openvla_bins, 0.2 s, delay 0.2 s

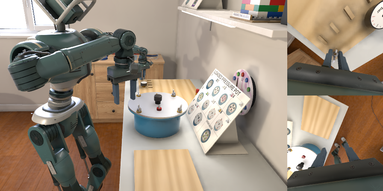R -67 10 848, -2 92 39, -79 23 -57, 58. L -11 -139 1865, -2 92 40, -80 23 -55, 19. Base. Camera 635, 1 -92 -39

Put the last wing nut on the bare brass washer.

128 128 128 128 128 128 134 127 128 93 128 136 131 0 128 128 128
